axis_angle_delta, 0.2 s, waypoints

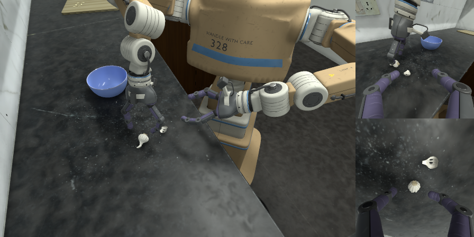R 541 -175 892, 26 6 -96, 2 100 7, 65, tips 0 -47 146, 0 35 137. L 455 -59 943, 8 -92 -38, -99 -13 10, 71, tips 0 46 146, 0 -41 147. Camera 900 97 1401, -63 -27 -73, -38 92 -2

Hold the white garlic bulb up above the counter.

right position: 0.1 0.0 -0.4; rotation: -0.17 -0.98 -0.11 0.1; gripper: 5.2; thumb: 0.0 0.8 -0.8; index: 0.0 -0.6 -0.6
left position: 0.0 0.0 0.0; gripper: 6.3; thumb: 0.0 -0.3 0.0; index: 0.0 0.4 0.0
